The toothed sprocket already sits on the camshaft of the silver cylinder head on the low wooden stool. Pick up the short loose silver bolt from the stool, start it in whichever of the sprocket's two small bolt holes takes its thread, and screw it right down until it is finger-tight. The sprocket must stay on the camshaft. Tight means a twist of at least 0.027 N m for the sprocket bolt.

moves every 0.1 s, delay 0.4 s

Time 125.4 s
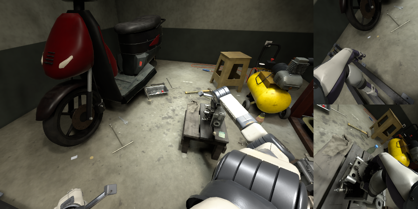C536 R595640423507600505537493593000t518534606i519555608m506544573r490540565l478539559e596601316 L441638287500600500569500427096t515512623i521394624m504394625r487393622l472396602e459644207

R500500498503554502500m500500497r500501498l500501498
R499500498504555502500t500503499i500496499m500500497
R499500499504554502500t501504498i501495498m500500497r500501498l500501498
R499500499503541502500r499501498l500501498
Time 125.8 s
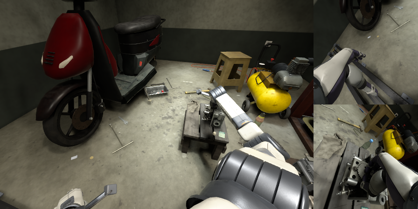C536 R595640423507600505560492580000t517535606i519555608m507544569r490540561l479540555e594602318 L440638287500600500569500427096t515512623i521394624m504394625r487393622l472396602e459644207

R499499499501522501500t501505498i501495497m500501498r499501498
Rt500506498i501494497m500501498r500501498l500500498
Rt500504499i501496498r500501498l500500499
Rt500502499i501498499r500501500
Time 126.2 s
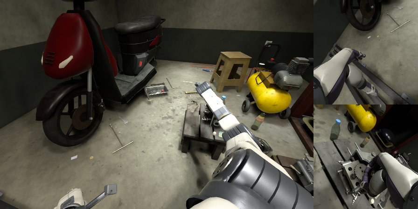C536 R595640423507600505598492517000t518535606i519554608m507544566r490541559l479541553e580603331 L441638287500600500569500427096t515512623i521394624m504394625r487393622l472396602e459644207

R500500500500496500500i500498499m500500501r500500501l500500501
R501500501499480499500t500501499i500499499
R501500501497462498500t500499500i499500500m500500501r500499500l501500500
R501500501496449497500t500497500i500503499m500500499r500500499l500500499
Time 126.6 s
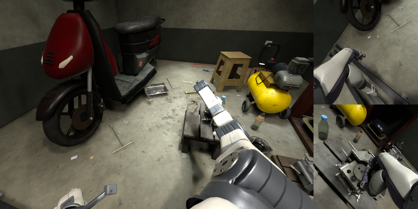C536 R594640422507600505600493506000t518535606i519555608m507545563r490542557l478542551e574602335 L441638287500600500569500427096t515512623i521394624m504394625r487393622l472396602e459644207

R501500502496445497500t500496500i500504500m500500499e544495465
R500500502497445498500
R500499502497450498500
R500499501499468499500t500498501
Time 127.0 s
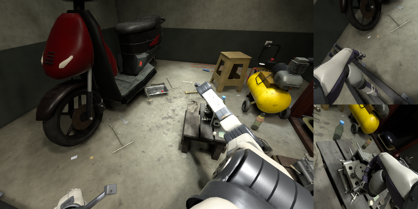C536 R595640423507600504591492540001t518534606i519556608m507545564r490542557l478542552e581603330 L441638287500600500569500427096t515512623i521394624m504394625r487393622l472396602e459644207

R501499501500487500500
R500500500t499502500i499502500m500499505r500500503l501499504
Rm500498507r500499504l501499503
Rm500499507l501498506
